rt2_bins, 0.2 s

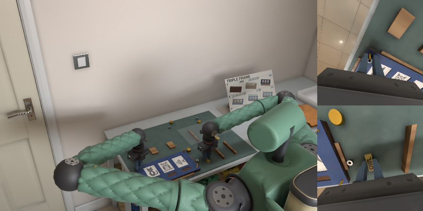R 554 -85 23, -1 0 -100, 6 -100 0, 17. L 653 304 42, 0 0 -100, 25 -97 0, 14. Base. Camera -443 774 1188, 75 -40 -53, -47 -88 1

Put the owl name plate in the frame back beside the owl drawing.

0 128 128 128 128 128 128 229 128 128 127 129 128 128 197 128 128 128
